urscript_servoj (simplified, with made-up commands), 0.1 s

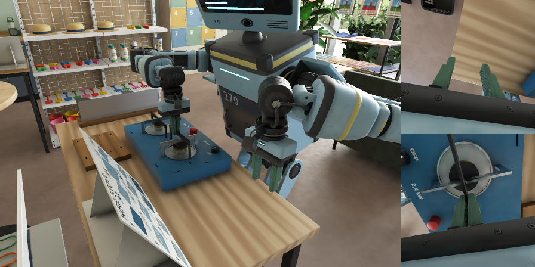R joints 108 30 -89 125 92 -87 7, 344 -70 140, 0 6 -100, 100 -3 0, 3. L joints 142 84 -110 125 101 -100 45, 341 404 215, 0 1 -100, 6 -100 -1, 46. Torso joints 476. Base. Camera 745 779 614, -46 -76 -46, -86 52 0
right: servoj([1.8921, 0.5182, -1.5589, 2.1740, 1.5993, -1.5201, 0.1140])
right: rq_move(248)
left: servoj([2.4724, 1.4577, -1.9168, 2.1784, 1.7665, -1.7515, 0.7891])
left: rq_move(149)
set_torso([0.476])
set_base([0.000, 0.000, 0.0000])

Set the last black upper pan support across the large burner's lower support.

right: servoj([1.8783, 0.5296, -1.5656, 2.1883, 1.5737, -1.5059, 0.1164])
right: rq_move(255)
left: servoj([2.4720, 1.4588, -1.9171, 2.1772, 1.7657, -1.7515, 0.7869])
set_base([0.000, 0.000, 0.0001])
